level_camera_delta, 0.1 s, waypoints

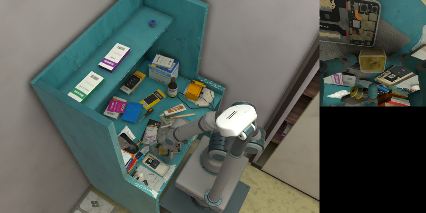R -5 1645 759, -34 94 -1, -44 -17 -88, 76, tips 0 -48 179, 42 24 179, -41 24 179. Camera 1677, -1 84 54, 100 1 0

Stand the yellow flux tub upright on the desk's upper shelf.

R500499500501498500483t500513500i489494500m510494500
